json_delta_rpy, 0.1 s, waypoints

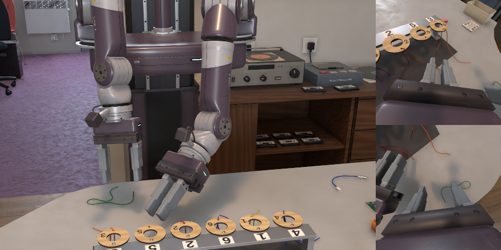R 435 -156 864, 26 2 -97, -34 -94 -11, 60. L 552 -93 841, 56 -62 -54, -74 -67 -1, 18. Base. Camera 1310 -164 1303, -92 16 -35, 17 98 0

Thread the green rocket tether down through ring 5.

{"right": {"position": {"x": -25.9, "y": 12.2, "z": -19.5}, "rotation": {"roll": -1.2, "pitch": 10.0, "yaw": 7.3}}, "left": {"position": {"x": 0.3, "y": -1.1, "z": -0.5}, "rotation": {"roll": 0.1, "pitch": 0.2, "yaw": -0.1}}, "base": {"forward": 0.0, "left": -0.1, "turn_left": 0.0}}
